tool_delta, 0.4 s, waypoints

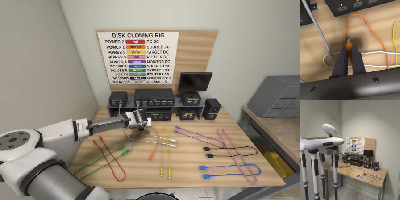R -46 568 466, 1 86 51, 100 -1 0, 10. Base. Camera 677, 0 61 79, 100 0 0

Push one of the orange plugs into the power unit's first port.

R538498581502500497490 B500500500
